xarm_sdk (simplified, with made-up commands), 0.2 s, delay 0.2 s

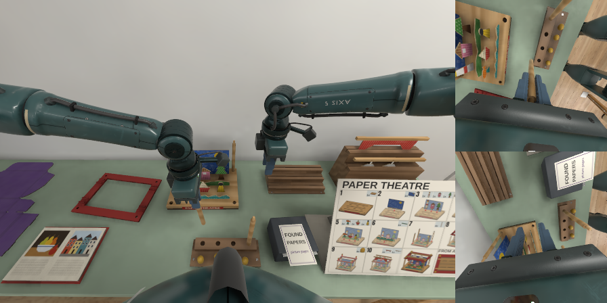R 481 -121 242, 0 0 -100, -100 0 0, 30. L 377 85 216, 0 -7 -100, -100 0 0, 13. Base. Head 0 41. Camera 113 0 625, 75 0 -66, 0 -100 0
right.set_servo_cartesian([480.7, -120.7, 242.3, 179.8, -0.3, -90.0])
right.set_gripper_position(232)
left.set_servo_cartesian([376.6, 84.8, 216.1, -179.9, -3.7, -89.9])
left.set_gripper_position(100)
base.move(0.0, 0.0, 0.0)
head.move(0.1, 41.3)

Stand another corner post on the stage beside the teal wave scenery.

right.set_servo_cartesian([480.6, -120.6, 242.4, 179.9, -0.3, -90.0])
left.set_servo_cartesian([430.4, 163.6, 224.9, -180.0, -9.0, -89.9])
left.set_gripper_position(0)
base.move(0.1, 0.2, 0.0)
